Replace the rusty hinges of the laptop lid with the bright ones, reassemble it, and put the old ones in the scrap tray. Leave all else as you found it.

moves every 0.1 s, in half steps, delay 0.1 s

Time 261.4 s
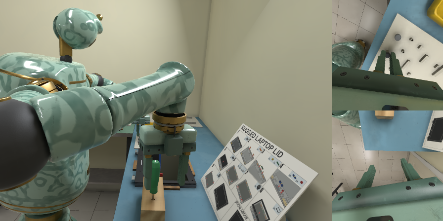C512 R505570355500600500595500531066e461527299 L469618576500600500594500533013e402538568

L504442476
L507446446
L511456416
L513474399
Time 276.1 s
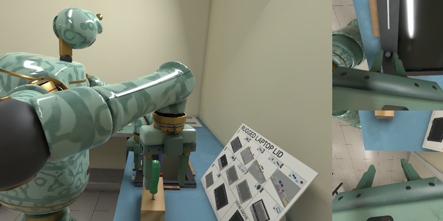C512 R505570355500600500595500531066e461527299 L482617466500600500598500482024e466557536

hold
L500500500500500500477
hold
hold
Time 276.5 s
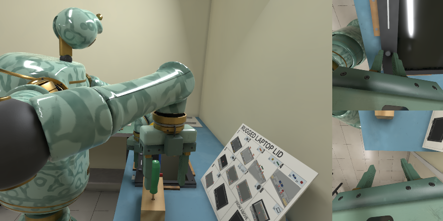C512 R505570355500600500595500531066e461527299 L482617466500600500598500482015e466556536

hold
hold
L500506500
L500514500
L498516501
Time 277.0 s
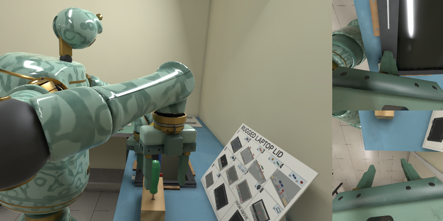C512 R505570355500600500595500531066e461527299 L482617466500600500598500482000e466557536

L498516501
L498522501
L498524501
hold
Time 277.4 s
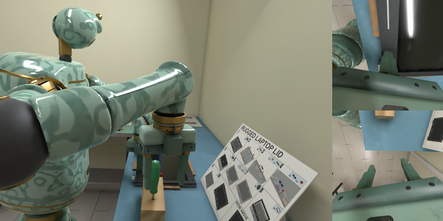C512 R505570355500600500595500531066e461527299 L482618466501600500598499482000e466558536

hold
L498498501
L496470507
L493446535
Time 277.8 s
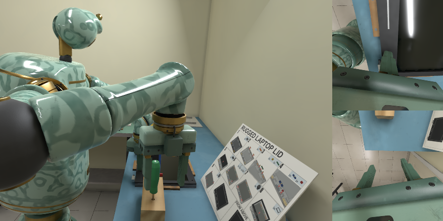C512 R505570355500600500595500531066e461527299 L482618466500600500598500482000e466558536

L490440567500500500526
L487458591
L486478604
L485488608
